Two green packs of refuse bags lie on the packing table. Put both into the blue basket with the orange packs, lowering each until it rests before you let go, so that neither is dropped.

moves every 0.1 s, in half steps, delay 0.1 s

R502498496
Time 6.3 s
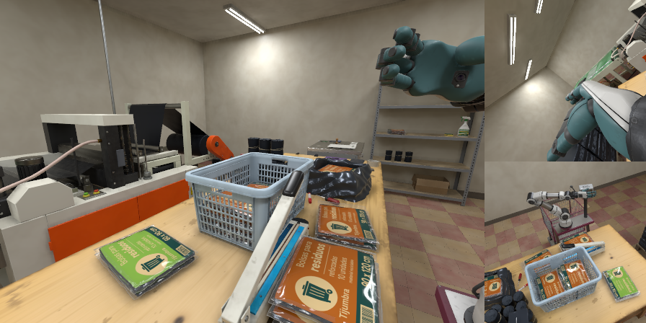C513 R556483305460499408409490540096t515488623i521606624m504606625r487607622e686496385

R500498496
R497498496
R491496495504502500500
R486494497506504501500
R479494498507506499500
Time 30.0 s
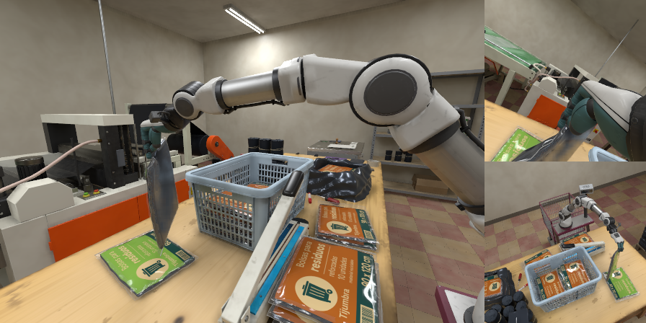C513 R433529404466592520428461558000t509553616i519533618m505565622r487567622e561490343

hold
hold
hold
hold
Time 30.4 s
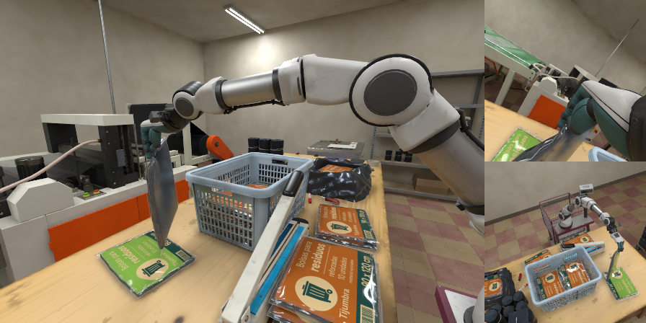C513 R433529404466592520428461558000t509553616i519533618m505565622r487567622e561490343

hold
hold
hold
hold
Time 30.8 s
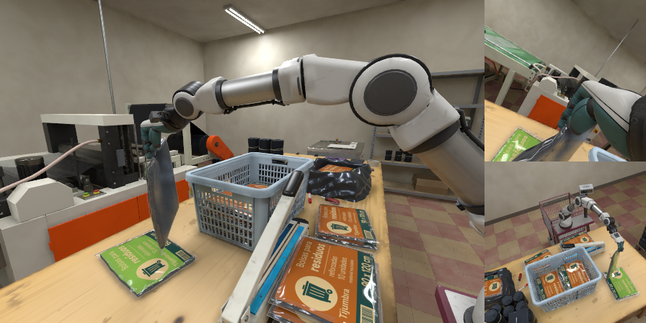C513 R433529404466592520428461558000t509553616i519533618m505565622r487567622e561490343

hold
hold
hold
hold
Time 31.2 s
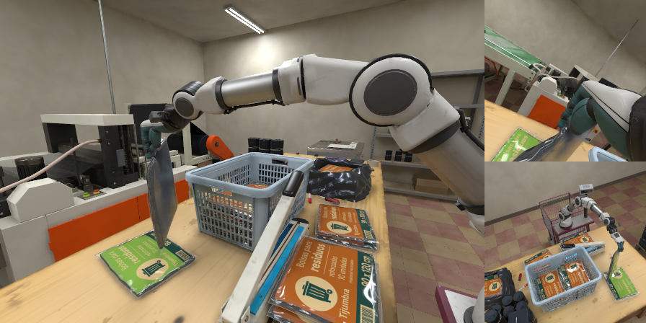C513 R433529404466592520428461558000t509553616i519533618m505565622r487567622e561490343

hold
hold
hold
hold
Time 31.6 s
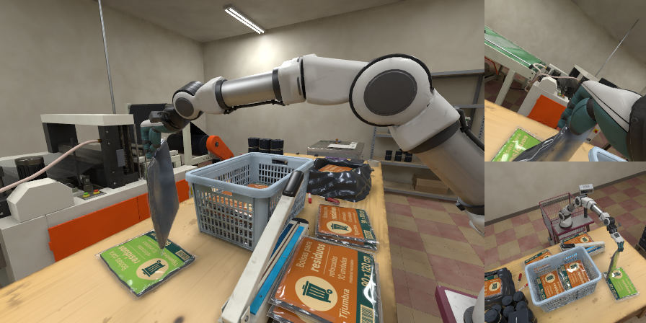C513 R433529404466592520428461558000t509553615i519533618m505565622r487567622e561490343

hold
hold
hold
hold
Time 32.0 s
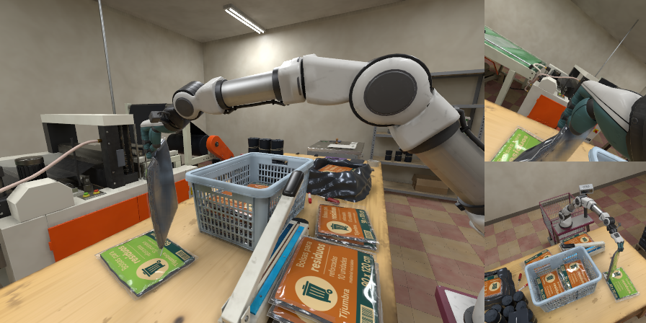C513 R433529404466592520428461558000t509553615i519533618m505565622r487567622e561490343

hold
hold
hold
hold
hold
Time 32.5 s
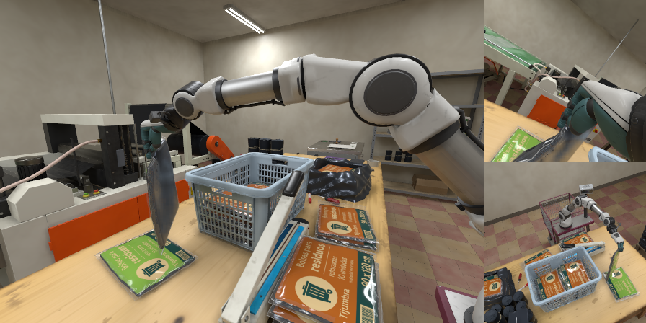C513 R433529404466592520428461558000t509553615i519533618m505565622r487567622e561490343

hold
hold
hold
hold
hold
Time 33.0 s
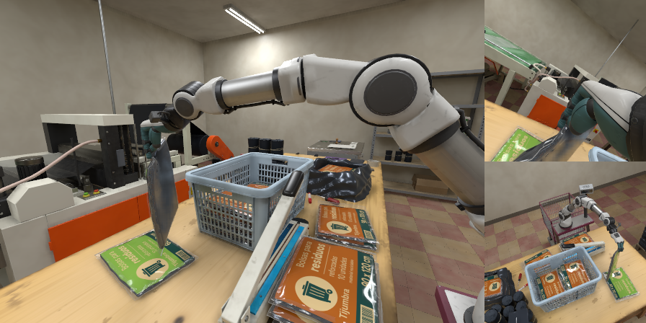C513 R433529404466592520428461558000t509553615i519533618m505565622r487567622e561490343

hold
hold
hold
hold
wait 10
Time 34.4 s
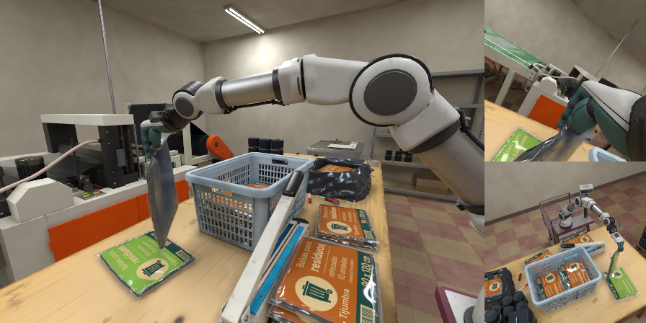C513 R433529404466592520428461558000t509554615i519533618m505565622r487567622e561490343

hold
hold
hold
hold
hold
hold
hold
hold
hold
hold
hold
hold
hold
hold
hold
hold
hold
hold
hold
hold
hold
hold
hold
hold
hold
hold
hold
hold
Rm500498500
hold
hold
Rt509515492
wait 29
R504488497
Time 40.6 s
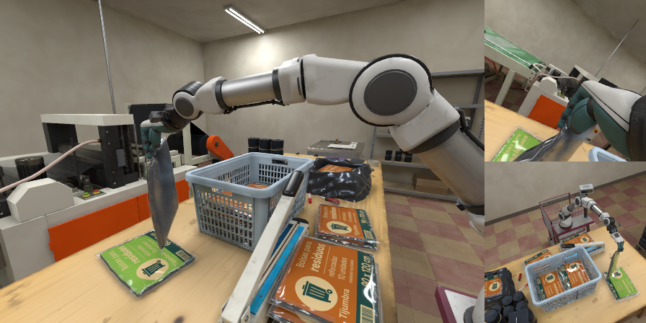C513 R433529404466592520428461558000t509554616i519533618m505565622r487567622e561490343

R506482497
R509472496502498501500
R513462493504496502500
R520448492504496502500
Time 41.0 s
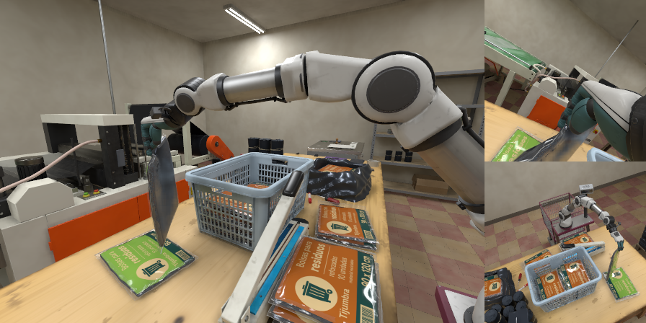C513 R435525404465592520428460557000t509554616i519533618m505565622r487567622e563489343

R522438491504494502500
R527426491504494502500
R531416489503494504500
R534404486503492504500
